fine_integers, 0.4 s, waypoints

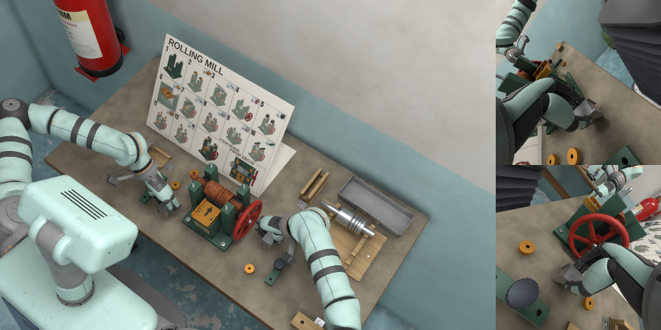R 473 -160 48, -1 0 -100, 0 100 0, 24, tips 12 21 104, 17 57 105, 3 57 105. L 383 118 49, 0 0 -100, 0 100 0, 24, tips 13 -21 104, 18 -57 105, 3 -57 105. Base. Camera 16 -444 1335, 40 31 -86, 60 -80 -1
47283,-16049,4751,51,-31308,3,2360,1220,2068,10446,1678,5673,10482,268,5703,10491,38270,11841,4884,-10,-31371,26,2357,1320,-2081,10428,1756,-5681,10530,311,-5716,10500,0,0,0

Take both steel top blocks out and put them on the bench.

47186,-16060,3204,41,-31344,30,896,1448,4117,9742,1666,4299,10028,320,4938,10215,38162,11831,3177,-3,-31400,8,858,1489,-4069,9761,1739,-4243,10114,345,-4924,10216,-16,-13,-4
